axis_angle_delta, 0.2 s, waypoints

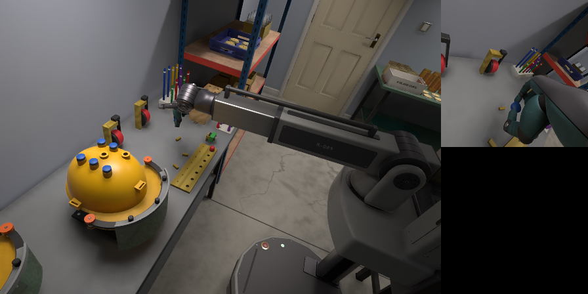R 781 -70 170, 3 -4 -100, 59 -81 5, 1, tips 18 32 104, 18 63 105, 7 33 70, -8 28 64, -17 31 57. Base. Camera 395 671 782, 18 -74 -65, -91 -38 18

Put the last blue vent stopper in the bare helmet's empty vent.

position: -0.6 4.7 3.0; rotation: 0.25 0.97 0.05 0.4; gripper: 0.0; thumb: 0.0 0.2 -0.2; index: 0.1 -0.6 -0.3; middle: 0.0 0.0 0.1; ring: 0.0 0.0 -0.1; little: 0.1 0.0 0.1
base: 0.0 0.0 0.0
